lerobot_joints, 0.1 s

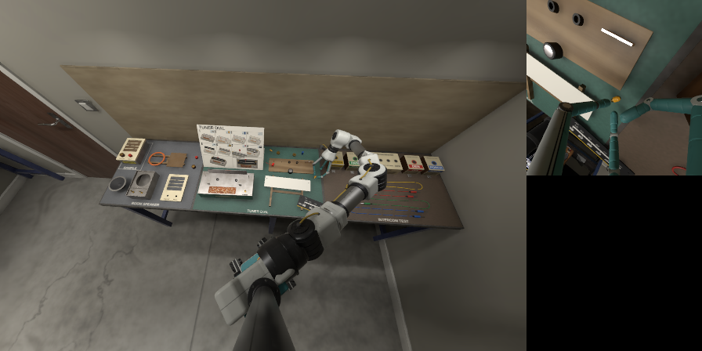R joints 47 90 -82 56 -55 84 -92, 280 -656 34, -14 41 -90, -68 -70 -22, 19, tips 0 -15 200, 14 8 146, -14 8 200. Torso joints 436. Base. Head -35 62. Camera 32 -51 1080, 38 -26 -89, -57 -82 -1
{"j1.pos": 47.4, "j2.pos": 90.3, "j3.pos": -82.1, "j4.pos": 56.0, "j5.pos": -55.2, "j6.pos": 83.9, "j7.pos": -92.0, "grip.pos": 11, "thumb_x.pos": 0.0, "thumb_y.pos": -15.1, "thumb_z.pos": 199.8, "index_x.pos": 14.0, "index_y.pos": 8.3, "index_z.pos": 145.8, "middle_x.pos": -13.8, "middle_y.pos": 7.6, "middle_z.pos": 199.9, "t1.pos": 436.3, "forward.pos": 0.0, "left.pos": 0.0, "turn_left.pos": 0.0, "pan.pos": -34.7, "tilt.pos": 62.1}

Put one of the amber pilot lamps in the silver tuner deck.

{"j1.pos": 46.6, "j2.pos": 88.6, "j3.pos": -82.6, "j4.pos": 53.9, "j5.pos": -54.4, "j6.pos": 83.2, "j7.pos": -92.6, "grip.pos": 11, "thumb_x.pos": 0.0, "thumb_y.pos": -15.1, "thumb_z.pos": 199.8, "index_x.pos": 14.3, "index_y.pos": 8.4, "index_z.pos": 146.4, "middle_x.pos": -13.8, "middle_y.pos": 7.5, "middle_z.pos": 199.9, "t1.pos": 436.3, "forward.pos": 0.0, "left.pos": 0.0, "turn_left.pos": 0.0, "pan.pos": -34.6, "tilt.pos": 62.2}
